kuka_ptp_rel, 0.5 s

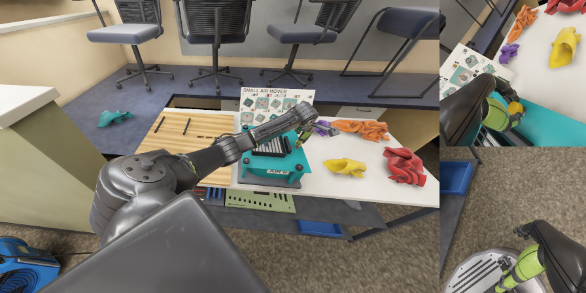R joints -31 14 0 63 84 -17 1, 141 -260 500, 16 70 -69, 54 -65 -53, 96, tips 15 -12 123, 21 106 124, 4 106 125, -13 107 122, -28 104 102. L joints 55 17 -33 67 22 -75 26, 673 200 935, 1 1 -100, -100 -8 -1, 20, tips 15 -28 124, 24 -61 126, 6 -65 126, -10 -43 56, -22 -41 51. Torso joints 454. Base. Head 50 47. Camera 73 61 1423, 44 53 -73, 77 -64 0

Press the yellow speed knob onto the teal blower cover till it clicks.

L: PTP_REL {A1 0.15, A2 0.01, A3 -0.03, A4 -0.33, A5 0.07, A6 -0.07, A7 -0.22}
L: GRIP(5.1)
